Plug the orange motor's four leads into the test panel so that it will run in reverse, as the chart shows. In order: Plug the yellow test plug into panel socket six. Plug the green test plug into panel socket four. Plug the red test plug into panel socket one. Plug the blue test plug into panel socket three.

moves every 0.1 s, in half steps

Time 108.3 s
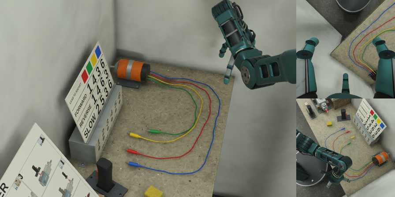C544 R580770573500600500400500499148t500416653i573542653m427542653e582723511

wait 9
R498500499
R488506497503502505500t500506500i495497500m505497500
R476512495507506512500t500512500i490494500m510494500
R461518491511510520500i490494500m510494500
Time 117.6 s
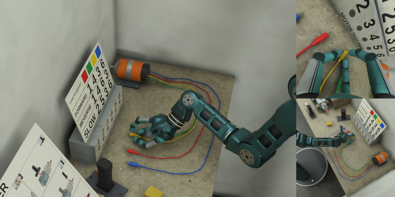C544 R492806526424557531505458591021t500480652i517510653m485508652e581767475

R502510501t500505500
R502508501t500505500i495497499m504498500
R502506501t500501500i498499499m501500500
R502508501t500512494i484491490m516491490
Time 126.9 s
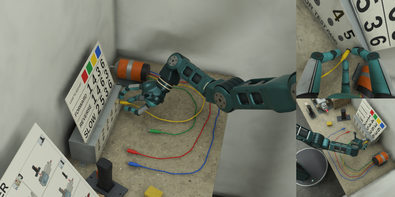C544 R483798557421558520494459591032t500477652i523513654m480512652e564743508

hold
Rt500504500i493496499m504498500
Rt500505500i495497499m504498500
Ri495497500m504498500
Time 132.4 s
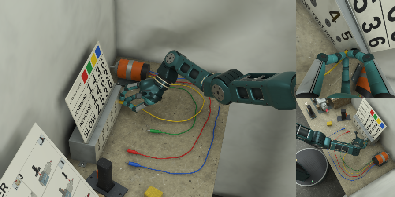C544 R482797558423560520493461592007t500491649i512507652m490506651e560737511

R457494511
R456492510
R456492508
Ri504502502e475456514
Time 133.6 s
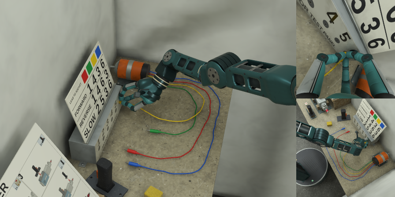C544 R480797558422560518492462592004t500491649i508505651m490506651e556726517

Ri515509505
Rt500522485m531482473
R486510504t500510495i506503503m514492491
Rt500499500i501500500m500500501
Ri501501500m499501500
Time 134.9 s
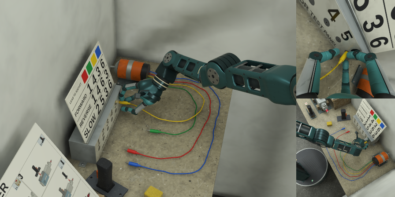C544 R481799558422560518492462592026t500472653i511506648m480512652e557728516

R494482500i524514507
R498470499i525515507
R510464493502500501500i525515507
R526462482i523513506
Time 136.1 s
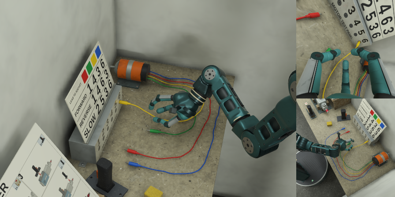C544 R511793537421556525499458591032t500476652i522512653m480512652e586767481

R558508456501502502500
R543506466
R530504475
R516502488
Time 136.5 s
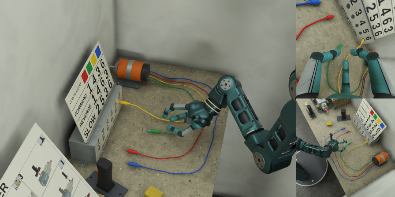C544 R521794529420555526500458591031t500476652i521512653m480512652e593770471

hold
R500502500500500500500
hold
hold
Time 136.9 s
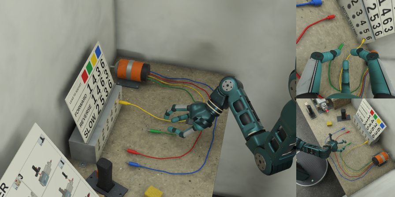C544 R522794528420555526500458591031t500476652i521512653m480512652e593770470

hold
hold
R486510504500496500500t500502500i499499499m501500500
R471522508499490498500t500508497i490494495m509495496
R457532513499486498500t500502500i498499500m501499501
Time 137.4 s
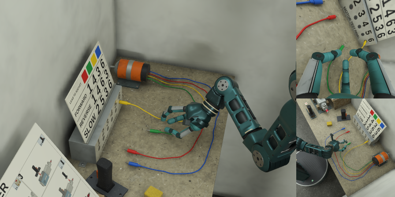C544 R518797529420556522496458591022t500481651i516509650m483510651e592770473

R454536516499484496500t500504498i495497498m505497498
R462536510499486496500t500512494i485492492m515492492
R476530506499492498500t500501499i498499499m502499499
R489522501t500506498i491495496m509495496
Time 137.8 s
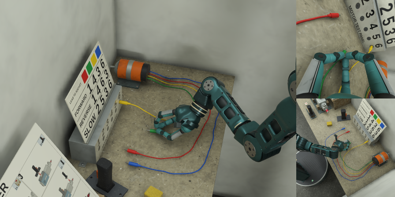C544 R511805531419557514487459590006t500486648i509505647m491505648e586767480

R498512501t500492505i510506506m491505506
R500508500
R499508502
hold
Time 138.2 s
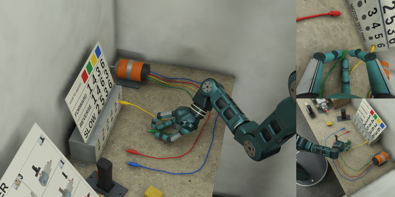C544 R510806531419557515487459590022t500481652i517510652m484509652e586767481

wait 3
Rt500499500
hold
hold
R500504500t500504500i496497500m505497500
R500506500
R500508500i495497500
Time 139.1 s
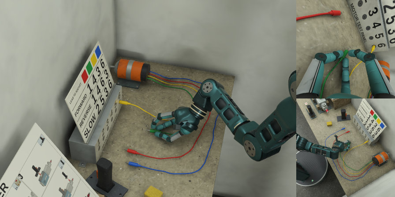C544 R511807531419557515487459590015t500485652i514508653m487507653e586767481

R500508500t500504501i495497500m505497500
R500510500t500498501i495497500m500500499
R500512500t500505498i492495496m509495495
Rt500517490i478488484m524486483
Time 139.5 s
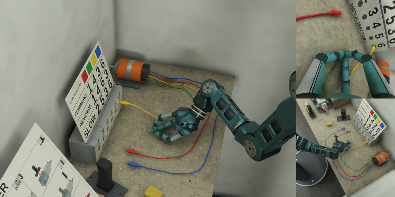C544 R511807531419556515488459590007t500486652i507504651m488507652e586767481

Rt500526482i469482471m535480470
Rt500527482i475486476m535480469
Rt500528481
Rt500529480m534480467
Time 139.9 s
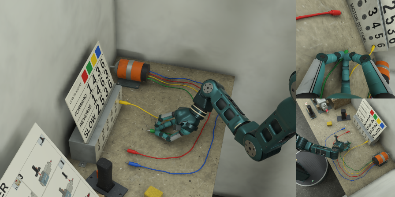C544 R510807532419556515488458590000t500488651i501501646m491505651e586767481

Rt500529479i477486478m535479466
Rm536479465
hold
Ri483490486m536479464
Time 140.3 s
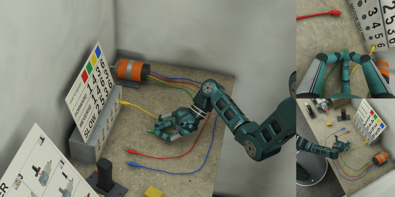C544 R510807532419556515488458590000t500489650i501501646m491505651e586767481

Ri517510508
Ri519511509
Ri519511509
Rt500527481i508504503
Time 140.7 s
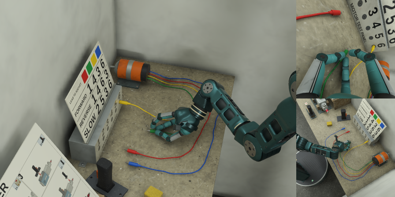C544 R510807532419556515488458590010t500490649i516509653m491505651e586767481

Rt500526482i498499499
Ri494497497
hold
hold
hold
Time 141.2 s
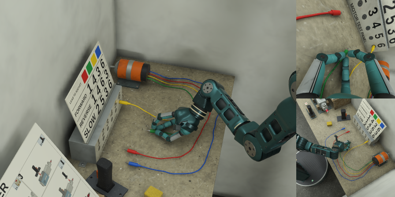C544 R510807532419556515488459590007t500490649i513508652m491505651e586767481

R494492500
R485470500499502496500
R472436503501504498500
R465414500499506498500
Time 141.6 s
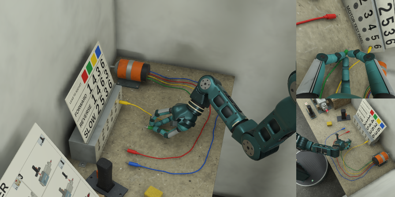C544 R508803532420558516488459591007t500490649i513508651m491505651e585766481

R452410501499508496500
R435422501500510494500
R416456503498512491500
R409494506498514493500
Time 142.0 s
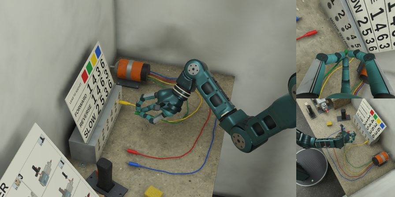C544 R494785532425562521493460592007t500490649i513508651m491505651e575762487

R427534507497510495500
R455556504499506498500
R479556502
R491542502
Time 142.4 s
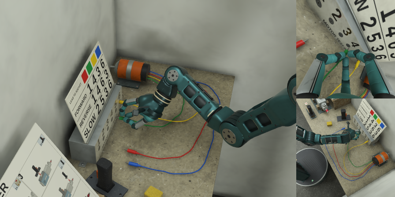C544 R483795534428565525497462592007t500490649i513508651m491505651e569759488

R498522501
hold
R500502500
hold
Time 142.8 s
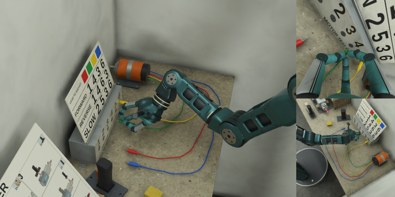C544 R482797534428565525497462592007t500490649i513508651m491505651e569759488

hold
hold
hold
R498500501501500502500
R495498503503500505500
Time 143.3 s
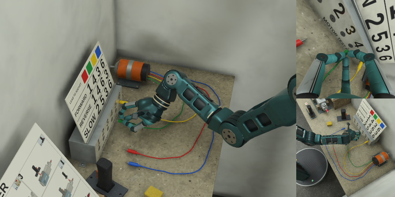C544 R482797534427563525498461592007t500490649i513508651m491505651e569759488

R491498502502500507500
R489498501
R489500501
R489498503
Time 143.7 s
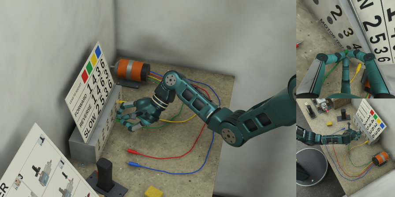C544 R480797535425561526499460592007t500490649i513508651m491505651e568759488

R489498503
R489498503
R486496504
R484496504
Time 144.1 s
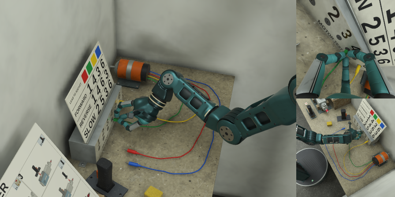C544 R478797535426562525499460592007t500490649i513508651m491505651e567757489

R484496504
R484496504
R482496505
R477494506
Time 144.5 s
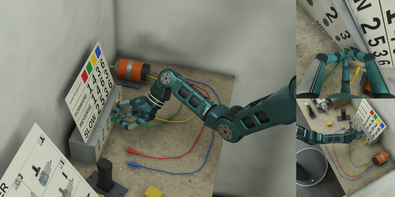C544 R477797535426562525498461592007t500490649i513508651m491505651e565756490

R476492506
R476490506
R475488508
R471486508
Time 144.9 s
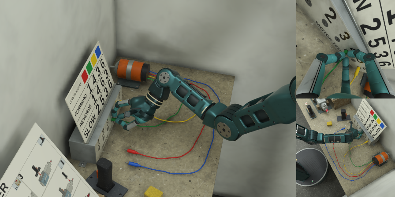C544 R476797536427564525498462592007t500490649i513508651m491505651e564755491

R496504501500500500500
hold
hold
hold
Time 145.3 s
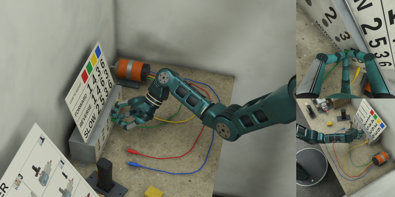C544 R476797536427564525498462592007t500490649i513508651m491505651e564755491

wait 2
Rt500519488m528484477
Rt500506497m509495495
Rt500499500i501500500m499500500
Rt500498500i502501500m499501500
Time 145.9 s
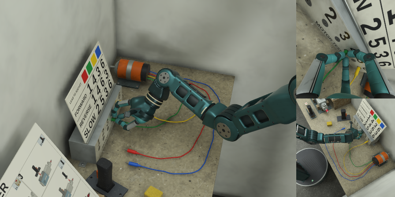C544 R476797536427564525498462592008t500490649i513508651m490506651e564756491

Rt500498500m498501500
Rt500497500i503502500m498501500
Rt500492501i507504501m492504500
Rt500488503i509505502m490506501
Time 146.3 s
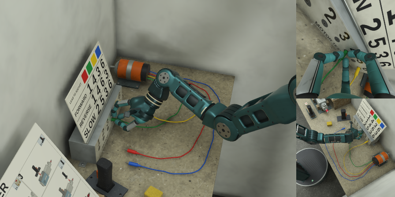C544 R476797536427563525498461592016t500484649i514508650m486508651e564755491

R498502499t500488503i511506502m489506501
Rt500495502i511507503m495503501
R498494499i512507503m499501501
R505480497i512507503
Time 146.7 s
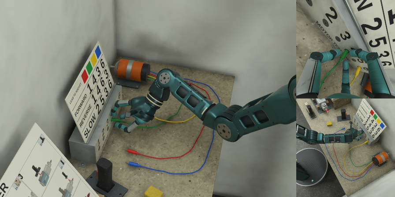C544 R476797535427563525498462592030t500476652i519511651m479512653e565756490

R517468492i512507503
R534462476
R549468458501502502500i502501501
R555486439i494497500
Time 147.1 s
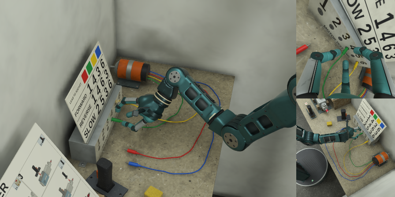C544 R484790529426562526499461592037t500476652i528516654m479512653e570761485

R557506424501502504500i492496499
R554514420502502507500
R551516421502502507500
R547514430
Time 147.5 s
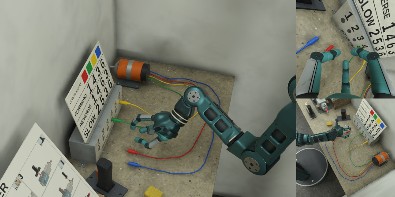C544 R496792512424559528502460591032t500476652i521512653m479512653e584769470

R539510442501500504500
R528508458501500504500
R519506470501500502500
R509504484
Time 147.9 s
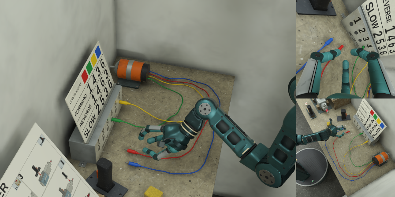C544 R501794503423557529503459591032t500476652i521512653m479512653e593772461

hold
hold
hold
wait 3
R488510505t500502501i497498500m503498500
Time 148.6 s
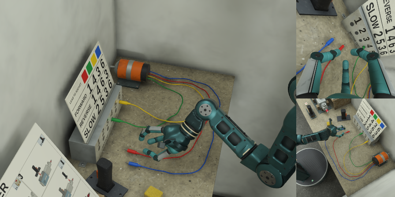C544 R501794503423557529503459591032t500476652i521512653m479512653e593772461

R474522511t500502499i495497498m505497498
R463534514t500512495i483490492m517490491
R458540517t500501500i499499500m502499500
R467538514t500508497i491495495m510494495
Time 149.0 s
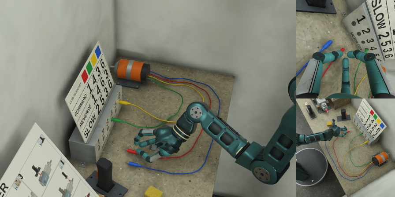C544 R494800506423557529503459591010t500484649i510506649m490506648e589771464

R479532509t500496503i507504504m493504504
R491522504
R498512501
R500508500
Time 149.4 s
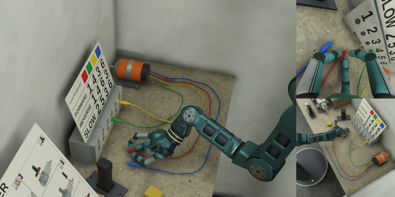C544 R491806507423557529503459591021t500481652i516509652m484509652e587770465

R500508500
hold
hold
R500504500t500502500i498499500m502499500
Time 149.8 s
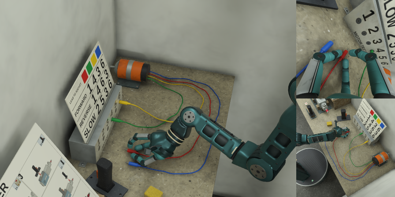C544 R491806507423557529503459591022t500481652i517510652m483510652e587770465

R500506500t500505500i496498500m504498500
R500508500
R500508500t500504500i496497500m504498500
R500508500498500499500t500499501i496497500m499500501
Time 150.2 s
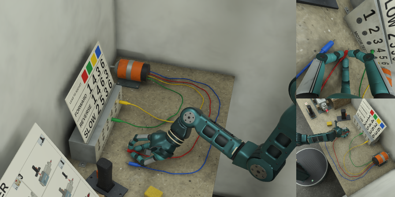C544 R491807507423557529503459591013t500486652i513507653m487508652e587770465

R500510500i496497500
Rt500506497i492496495m508496496
Rt500519489i478487483m523487484
Rt500529480i468481469m535480469
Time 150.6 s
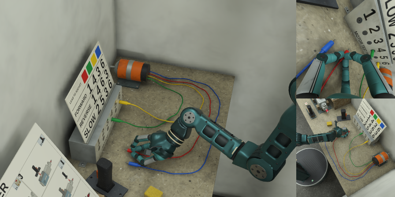C544 R491807508423557529504459591002t500488651i503502647m489506651e587770465

Rt500531479i472484472m536479466
Rt500530479i474485475m536479466
Ri475486475
hold
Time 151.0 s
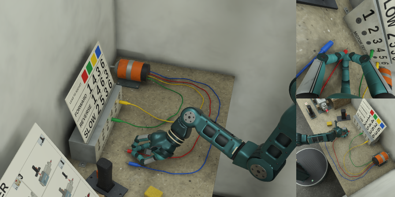C544 R491807508423556529504459591000t500490650i500500645m490506650e587770465

Ri494496497
Ri512507507
hold
hold
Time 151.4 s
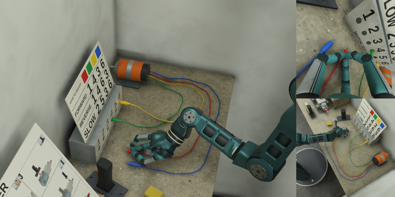C544 R491807508423557529504459591004t500490650i509505650m490506651e587770465

hold
Rt500527480m535480466
hold
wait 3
R501494498
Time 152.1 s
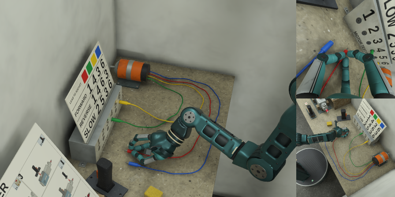C544 R491807508423557529504459591007t500490650i512507652m490506651e587770465

R501470498
R498436501
R496414499
R482410491501502498500
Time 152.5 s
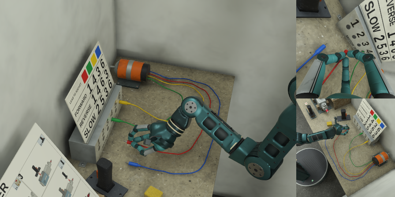C544 R490793507423558528503459591007t500491649i512507652m490506651e586770467

R462420481499502496500
R438458470496502491500
R425500464496502491500
R439536474498500493500
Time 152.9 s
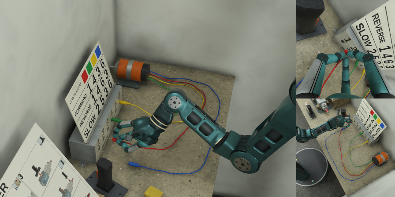C544 R479786502427562529503461592007t500491649i512507652m490506651e575767470

R463556490
R484552500
R492538500500500500500
R496520501
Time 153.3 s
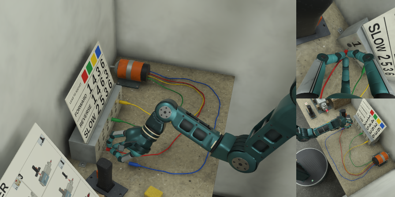C544 R473797500428564528502461592007t500491649i512507652m490506651e572766470

hold
R502502501
hold
hold
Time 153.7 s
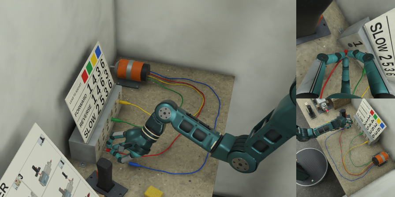C544 R474797501428563528502461592007t500491649i512507652m490506651e572766470

hold
hold
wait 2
R496498501
R491498502499498502500
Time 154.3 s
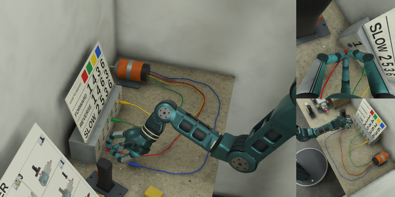C544 R473797501428563528502461592007t500491649i512507652m490506651e572766470

R489498501501496502500
R491500502
R489500501
R489500503
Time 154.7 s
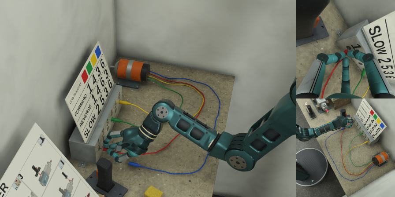C544 R471797501427563527501461592007t500491649i512507652m490506651e571765471

R489498503
R489496503
R486496504
R484498506499500502500
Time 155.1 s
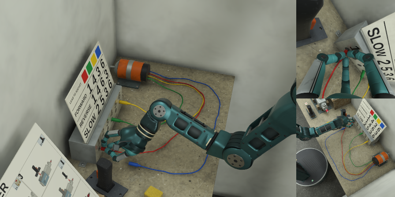C544 R469797502427563527501461592007t500491649i512507652m490506651e569764471

R482498505
R482494505
R480494505
R477494506
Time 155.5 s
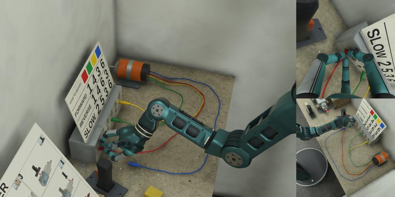C544 R468797502428564527500461592007t500491649i512507652m490506651e567764472

R475492508
R473490509
R473488509
R498500501501500502500
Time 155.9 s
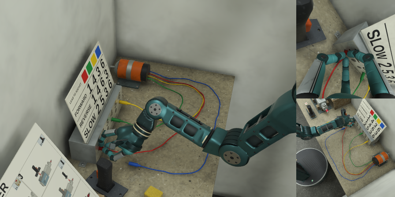C544 R467797502428565527500462592007t500491649i512507652m490506651e565763473

hold
R498500501
hold
hold
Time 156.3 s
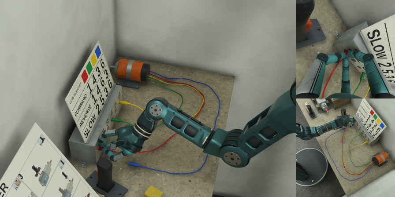C544 R467797502428564527500461592007t500491649i512507652m490506651e566763472

hold
R498498501501500502500t500520487m527484478
R499496502501500504500t500506497m509495495
Rt500499500m499500500
Rt500498500i502501500m499501500
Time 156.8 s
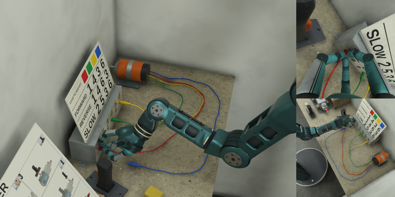C544 R467796502427563527501461592007t500490650i512507652m490506651e567764472

Rt500498500m498501500
Rt500497500i503502500m497502500
Rt500492501i507504500m493504501
Rt500490502i508505501m492504501
